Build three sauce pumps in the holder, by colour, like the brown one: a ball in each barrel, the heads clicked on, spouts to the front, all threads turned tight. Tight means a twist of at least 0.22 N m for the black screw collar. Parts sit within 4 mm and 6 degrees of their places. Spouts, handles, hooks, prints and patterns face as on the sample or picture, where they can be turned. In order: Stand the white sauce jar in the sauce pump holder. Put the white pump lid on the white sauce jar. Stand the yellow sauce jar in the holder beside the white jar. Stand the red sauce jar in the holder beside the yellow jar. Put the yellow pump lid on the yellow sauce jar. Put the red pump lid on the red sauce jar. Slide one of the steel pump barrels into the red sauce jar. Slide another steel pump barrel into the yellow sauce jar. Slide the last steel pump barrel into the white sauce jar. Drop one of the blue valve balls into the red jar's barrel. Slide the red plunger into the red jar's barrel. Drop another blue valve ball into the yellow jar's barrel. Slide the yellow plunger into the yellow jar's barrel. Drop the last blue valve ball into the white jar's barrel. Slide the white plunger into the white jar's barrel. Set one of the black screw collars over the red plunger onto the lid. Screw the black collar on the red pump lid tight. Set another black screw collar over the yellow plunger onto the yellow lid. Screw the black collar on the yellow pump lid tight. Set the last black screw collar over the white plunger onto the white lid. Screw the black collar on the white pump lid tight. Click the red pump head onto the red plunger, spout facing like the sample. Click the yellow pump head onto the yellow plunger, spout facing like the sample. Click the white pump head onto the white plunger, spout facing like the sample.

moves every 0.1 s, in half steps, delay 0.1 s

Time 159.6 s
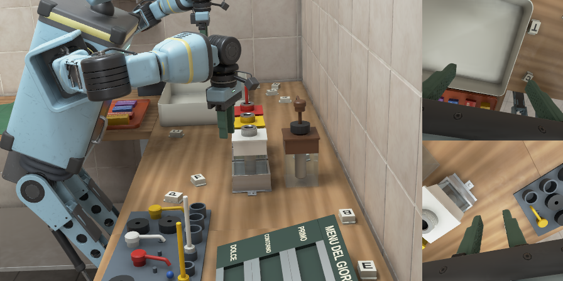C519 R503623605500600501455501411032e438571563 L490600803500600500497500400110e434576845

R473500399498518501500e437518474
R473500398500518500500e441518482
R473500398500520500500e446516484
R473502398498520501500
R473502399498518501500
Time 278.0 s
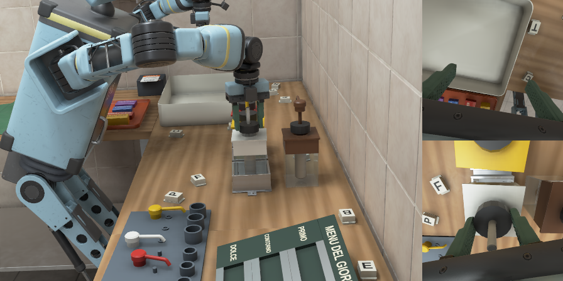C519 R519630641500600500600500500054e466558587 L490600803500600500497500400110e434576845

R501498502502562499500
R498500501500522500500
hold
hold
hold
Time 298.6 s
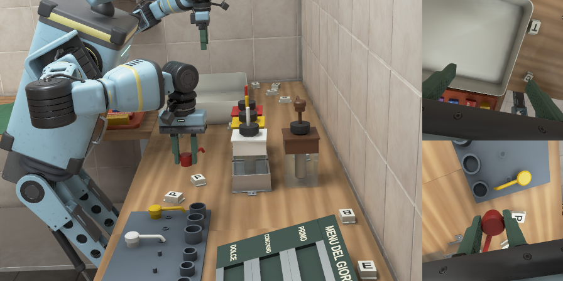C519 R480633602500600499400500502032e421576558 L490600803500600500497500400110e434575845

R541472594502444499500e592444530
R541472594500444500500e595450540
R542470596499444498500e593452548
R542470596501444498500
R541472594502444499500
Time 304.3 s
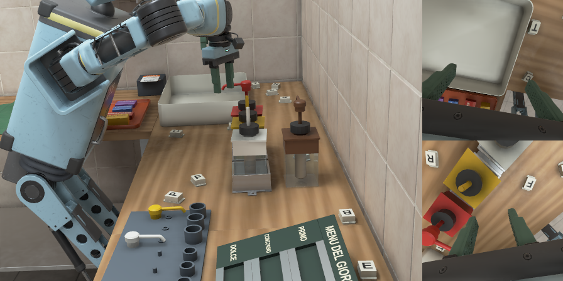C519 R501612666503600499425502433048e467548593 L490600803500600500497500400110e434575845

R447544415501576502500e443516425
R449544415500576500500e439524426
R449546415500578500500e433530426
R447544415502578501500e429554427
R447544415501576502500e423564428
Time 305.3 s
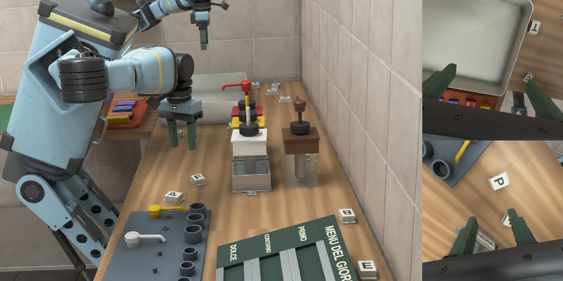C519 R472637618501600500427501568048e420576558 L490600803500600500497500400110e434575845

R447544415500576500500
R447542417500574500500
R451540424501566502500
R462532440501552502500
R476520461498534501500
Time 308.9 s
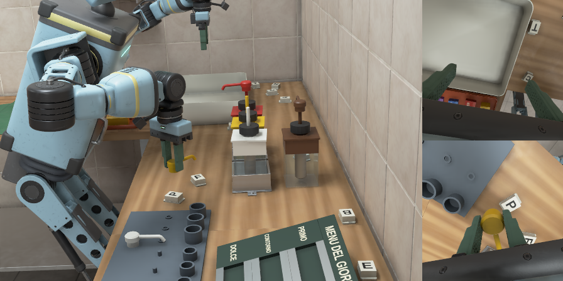C519 R473640613500600500418500558032e419580557 L490600803500600500497500400110e434575845

R563454576502420499500e608458529
R562454578502420499500e605462539
R564454577502420499500e601462546
R563454576500418500500e594466552
R563454576499418498500e585466557
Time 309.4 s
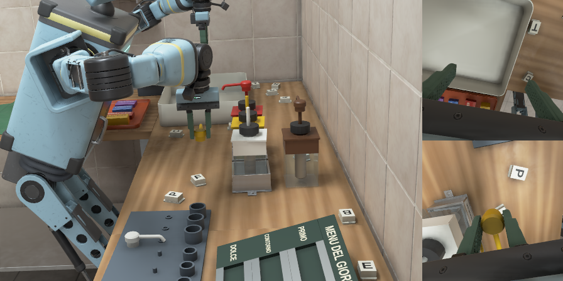C519 R490627634499600500401499484032e448569569 L490600803500600500497500400110e434575845

R561454576502418499500e578468563
R561454574502420499500
R561454576500420500500
R561454576499420498500
R563456574499420498500e557480577
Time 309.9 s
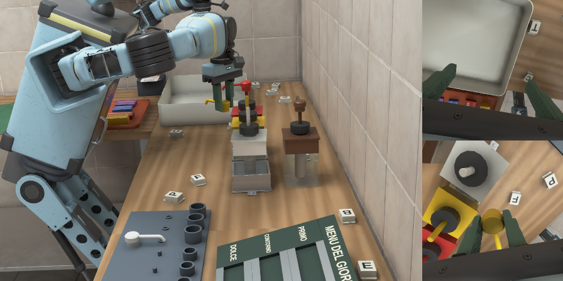C519 R507615655500600500441500420032e468562588 L490600803500600500497500400110e434576845

R560458570502422499500e549482576
R554460566502428499500e542484573
R541472551500444500500
R528478534499462498500
R513494515499482498500
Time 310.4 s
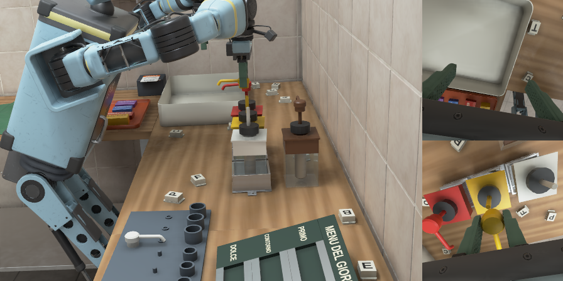C519 R520606670499600500495500400032e478558605 L490600803500600500497500400110e434575845

hold
R500498500
R500500500500500500500
R500502500
R499516498500498500500
R501528496
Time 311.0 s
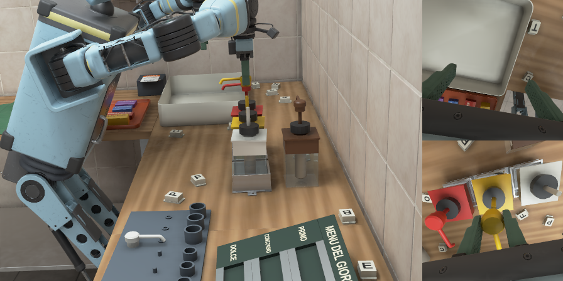C519 R520606671500600500497500400032e478559606 L490600803500600500497500400110e434575845

R501530498
R502526499498498501500
R500522500
R500520500500500500500
R499518498
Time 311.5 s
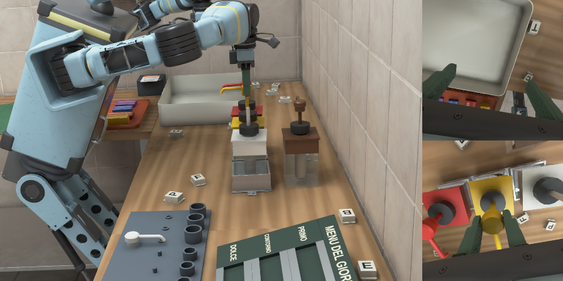C519 R520613671500600499499499400032e479562605 L490600803500600500497500400110e434575845

R499520498
R500526500
R500530500
R500532500
R500538500
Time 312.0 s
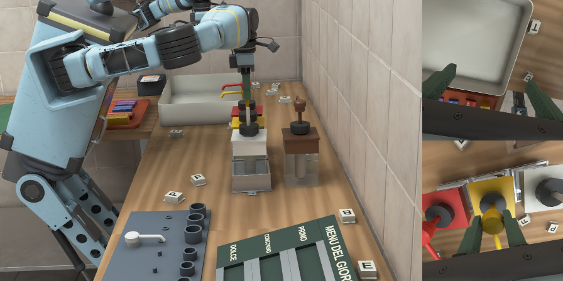C519 R520615671501600500498500400032e479563605 L490600803500600500497500400110e434575845

R500538500
hold
hold
hold
R499516498
R499506498499500502516
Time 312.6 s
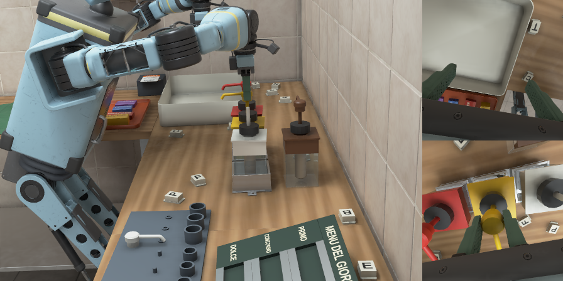C519 R520616671501600500498500400032e479564605 L490600803500600500497500400110e434575845

R499504498
R498500501500500500500
R498496501
R500494500
R500482500
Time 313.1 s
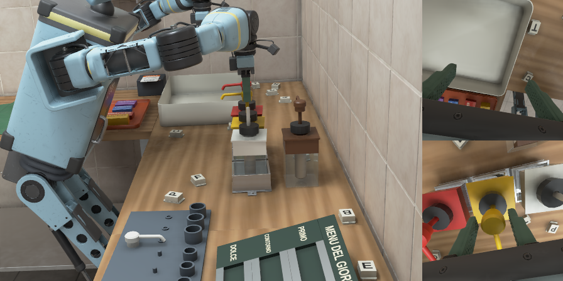C519 R520617670501600499498499400048e479564605 L490600803500600500497500400110e434575845

R500464500500504500500
R500436500500518500500e493462506 Le501500502
R494420493500536500500e486450502
R476434467500550500500
R459468437501556502500
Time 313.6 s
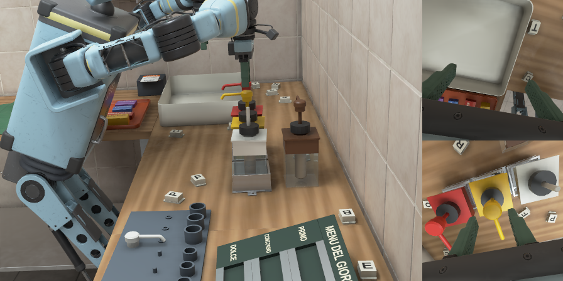C519 R519602669501600499479499402048e476555603 L490600803500600500497500400110e434575845

R450504421500560500500
R445530418500560500500
R445540418501560502500
R445540418501560502500e434518423
R445542418500558500500
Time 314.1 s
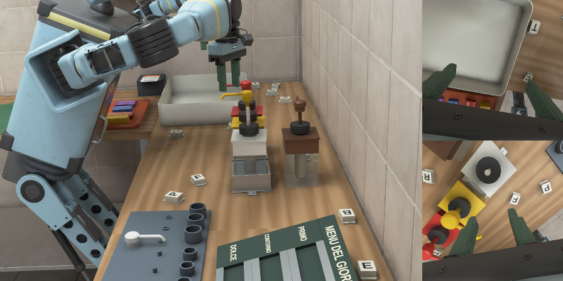C519 R505606647500600499429500429048e460559581 L490600803500600500497500400110e434575845

R446542420500558500500
R445542418500560500500
R445542416500560500500
R445542416501560502500
R445540418501560502500
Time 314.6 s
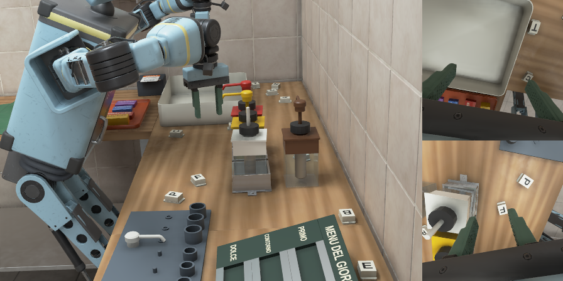C519 R490617624501600500402501479048e437569563 L490600803500600500497500400110e434575845

R445540418499558502500
R445542418498558501500
R443542418500558500500
R443540418500558500500
R445540418498560501500e399540498
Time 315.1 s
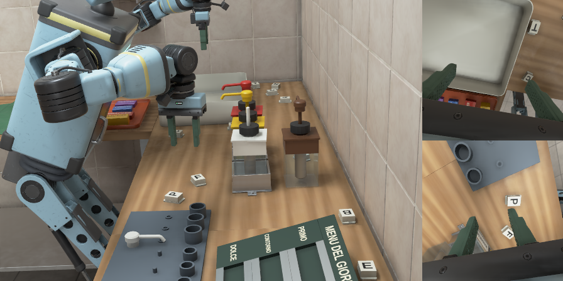C519 R475628601500600500406500535048e409581556 L490600803500600500497500400110e434575845

R445542418499560502500e402542505
R443542416501560502500e401542512
R443540418500558500500e407534518
R443542416498558501500e415528522
R445540418498558501500e424520524
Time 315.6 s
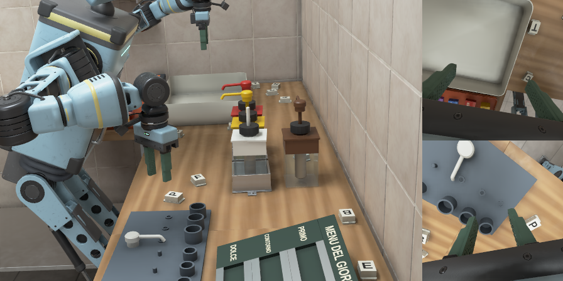C519 R460640579500600500440500580048e383591560 L490600803500600500497500400110e434575845

R446540422500556500500e432518526
R452536428500552500500e446518524
R461526444498540501500
R475516463498526501500
R489510482500512500500
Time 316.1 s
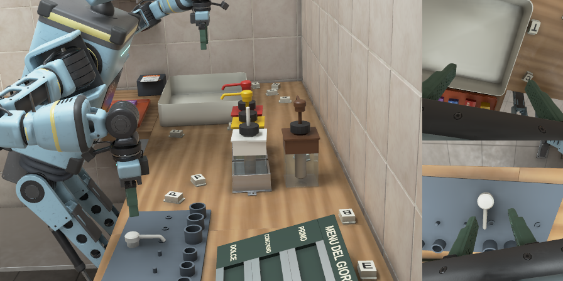C519 R447649560500600500482500598048e370595565 L490600802500600500497500400110e434575845

R499502496500504500500
hold
R500500500
R500502500
R500514500
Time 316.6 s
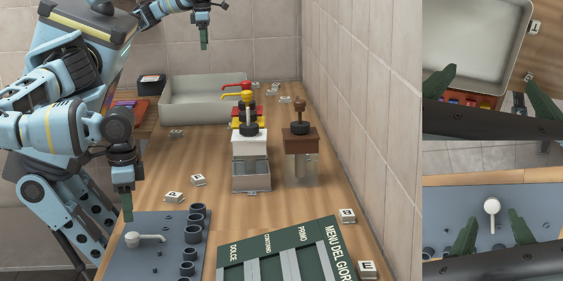C519 R447650558500600500486500599048e369595566 L490600803500600500497500400110e434575845

R502530501500498500500
R502548501e502506499
R502558499e506506498
R502552499e508506498
R500542500
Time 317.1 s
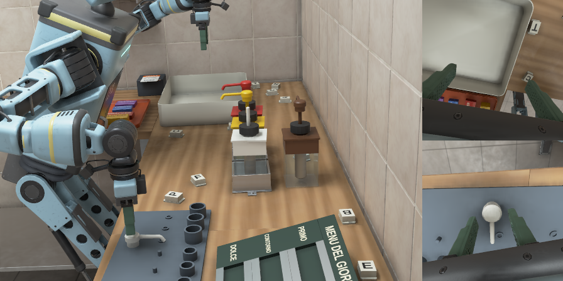C519 R447661559500600501485499599048e371595565 L490600803500600500497500400110e434576845

R500530500
R500520500
R500510500
hold
R500500500498498501500
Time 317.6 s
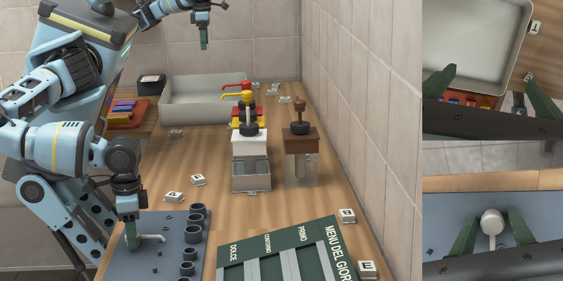C519 R447667559500600501485499599048e371595565 L490600803500600500497500400110e434575845

hold
R500500500500500500500
R500500500500500500460
R500500500500500500460
R500500500500500500460
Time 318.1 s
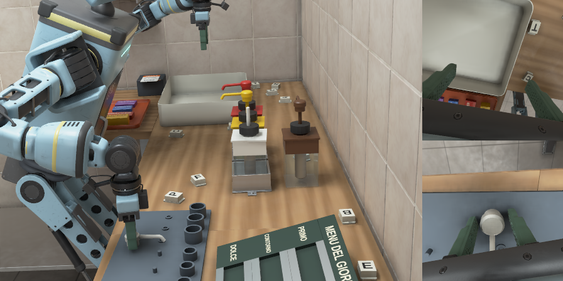C519 R447667559500600500485500599037e372595564 L490600803500600500497500400110e434575845

R500500500500500500467
hold
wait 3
R500482500
R501462502500498500500
R504444507502480499500e492498502
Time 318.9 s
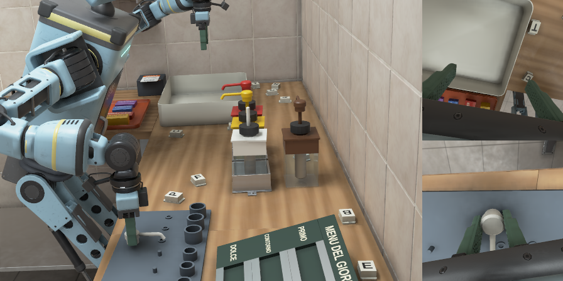C519 R447663559500600500484500599032e371594565 L490600803500600500497500400110e434575845

R513432515502458499500e506500498
R530432531500442500500e524494489
R545440549500432500500e544480479
R558448565500426500500e561478474
R563454569500426500500e576480474
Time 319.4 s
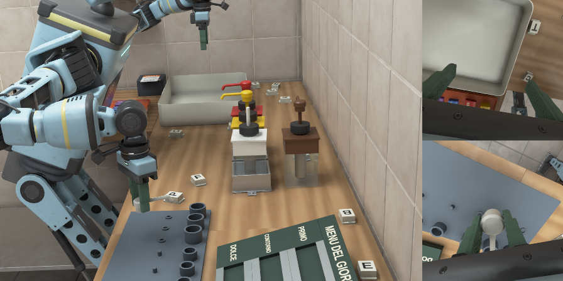C519 R456646569500600500434500575032e379591561 L490600803500600500497500400110e434575845

R566458573500424500500e585478476
R566458573502424499500e588472479
R565460573502426499500
R565460573500424500500
R567458574500424500500
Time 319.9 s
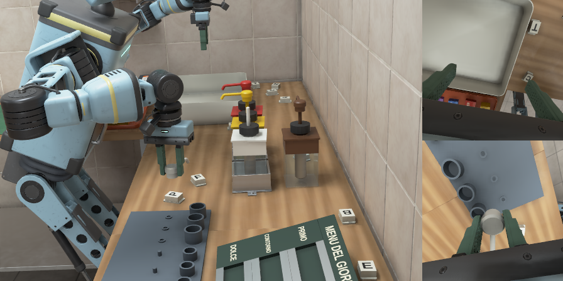C519 R474634590500600500401500511032e404583556 L490600803500600500497500400110e434575845

R566460573502426499500
R566458573502424499500
R565458573500424500500e598458522
R564458571499424498500e592454530 Le499494502
R564458571501424498500e587458535
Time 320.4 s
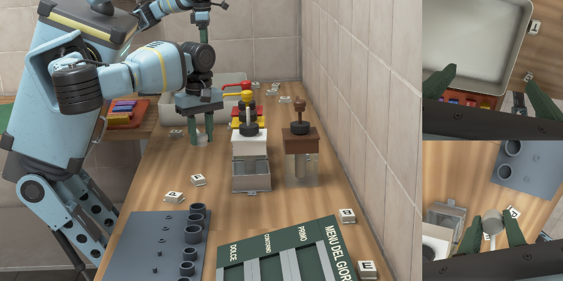C519 R492623610500600500419500442032e432572561 L490600803500600500497500400110e434575845

R564460571502426499500e587462544
R565456575500424500500
R565458573500424500500
R564460571502424499500
R562462570501426498500
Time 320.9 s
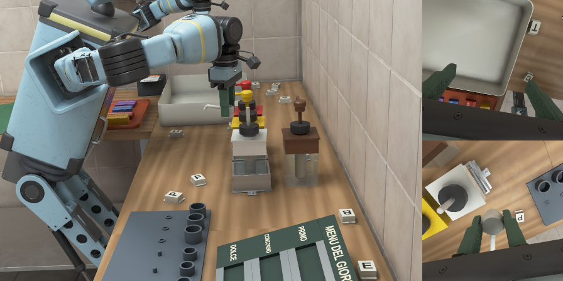C519 R509612630499600500477500403032e455563575 L490600803500600500497500400110e434575845

R555464563499432498500e559474560
R541472549500448500500
R528480532500466500500
R515492515499484498500
hold
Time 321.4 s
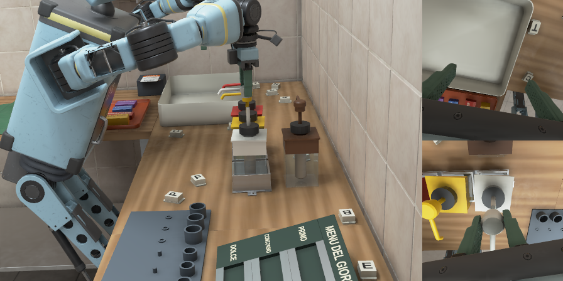C519 R520605642500600500519500402032e466559587 L490600803500600500497500400110e434575845

R500500500502500499500
hold
hold
R499516496498500501500
R501532496498498499500
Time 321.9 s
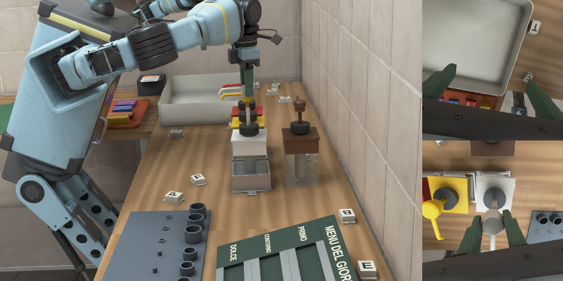C519 R519606642500600500520500402032e466559586 L490600803500600500497500400110e434575845

R501536496
R501530498499500498500
R501524498
R500520500
R501518502
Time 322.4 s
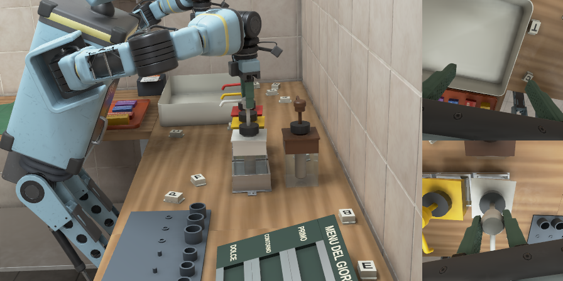C519 R520614641501600499520499402032e466563585 L490600803500600500497500400110e434575845

R500522500
R500528500
R499530498
R499538498499500502500
R499542498
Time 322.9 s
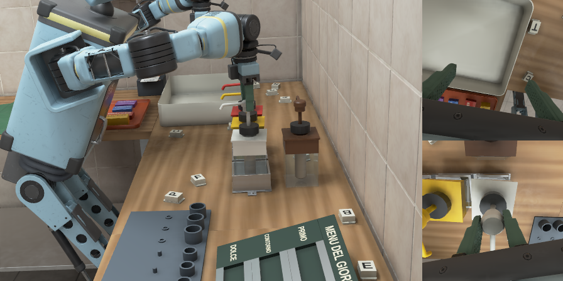C519 R520616641503600499520499402032e466564585 L490600803500600500497500400110e434575845

R501542498
hold
hold
R499520498
R499508498499500502516
R501504498
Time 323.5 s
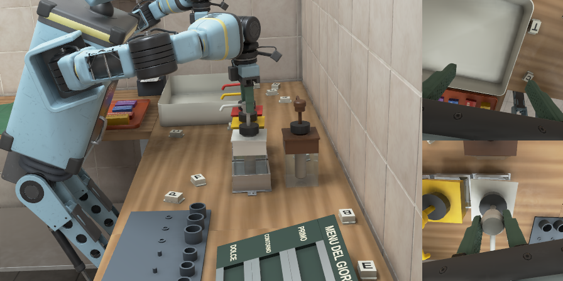C519 R520617641502600499520499402032e466564585 L490600803500600500497500400110e434575845

R500504500e502496501
Re499494504
R498496501
R500484500
R502462499
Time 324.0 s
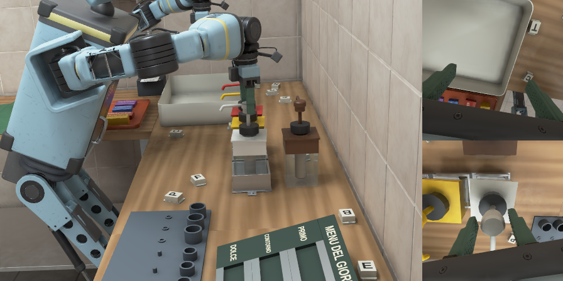C519 R519617641501600499520498402048e466563585 L490600803500600500497500400110e434575845

R499436498
R493416496502498499540e491462505
R471420477502500501540
R446442457501500502540
R429474441501500502540
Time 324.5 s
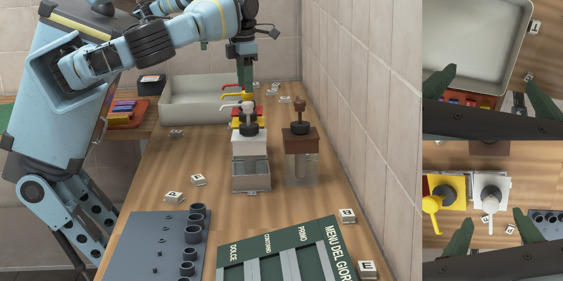C519 R515598638501600499520499402077e460556582 L490600803500600500497500400110e434575845

R423504433
R423516433
R429514439e424522447
R446510455
R465508471501500502500
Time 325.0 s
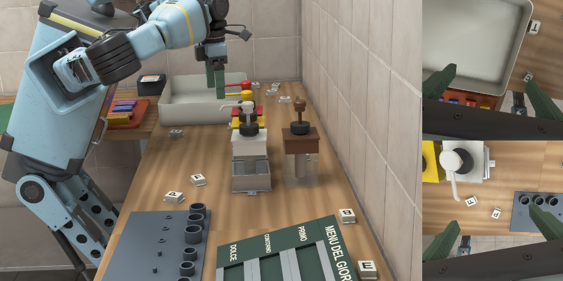C519 R496599620501600500520500402110e441562566 L490600802500600500497500400110e434575845

R483504484
R495502495
hold
hold
hold
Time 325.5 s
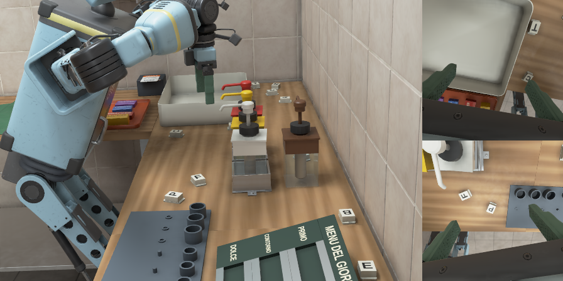C519 R492599617500600500520500402110e438564565 L490600803500600500497500400110e434575845

hold
hold
hold
hold
hold
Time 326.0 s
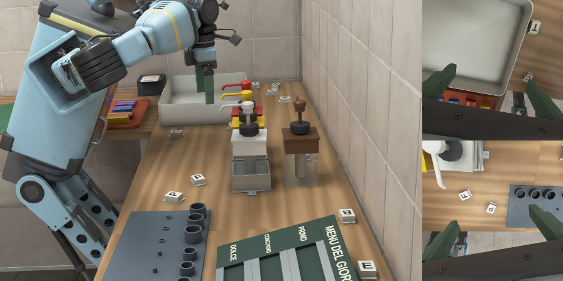C519 R492599617500600500520500402110e438564565 L490600803500600500497500400110e434575845

done
